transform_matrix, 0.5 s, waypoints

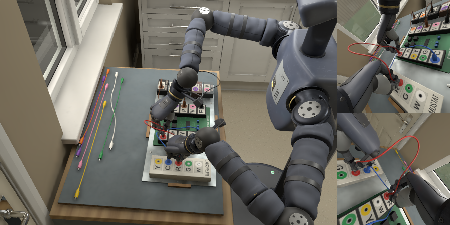R 520 105 85, 0 1 -100, 82 57 1, 0, tips 15 39 124, 24 55 126, 6 47 123, -10 41 60, -21 40 54. L 452 226 84, 1 -1 -100, -82 58 -1, 0, tips 15 -41 123, 24 -47 125, 6 -46 123, -10 -42 57, -22 -41 52. Base. Camera 445 889 977, 5 -70 -71, -100 -8 1
right matrix: -0.565 0.825 0.004 0.520 0.825 0.565 0.008 0.105 0.004 0.008 -1.000 0.085; gripper: 0.000; thumb: 0.015 0.039 0.124; index: 0.024 0.055 0.126; middle: 0.006 0.047 0.123; ring: -0.010 0.041 0.060; little: -0.021 0.040 0.054
left matrix: -0.579 -0.816 0.006 0.452 -0.816 0.579 -0.007 0.226 0.002 -0.009 -1.000 0.084; gripper: 0.000; thumb: 0.015 -0.041 0.123; index: 0.024 -0.047 0.125; middle: 0.006 -0.046 0.123; ring: -0.010 -0.042 0.057; little: -0.022 -0.041 0.052
base: 0.000 0.000 0.000

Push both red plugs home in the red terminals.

right matrix: -0.565 0.825 -0.001 0.521 0.825 0.565 0.000 0.103 0.001 -0.001 -1.000 0.079; thumb: 0.016 0.046 0.122; index: 0.023 0.049 0.124; middle: 0.005 0.046 0.123; ring: -0.010 0.040 0.061; little: -0.020 0.040 0.055
left matrix: -0.579 -0.815 -0.001 0.454 -0.815 0.579 -0.005 0.226 0.005 -0.003 -1.000 0.079; thumb: 0.016 -0.050 0.121; index: 0.022 -0.043 0.123; middle: 0.006 -0.044 0.122; ring: -0.011 -0.042 0.056; little: -0.022 -0.042 0.051
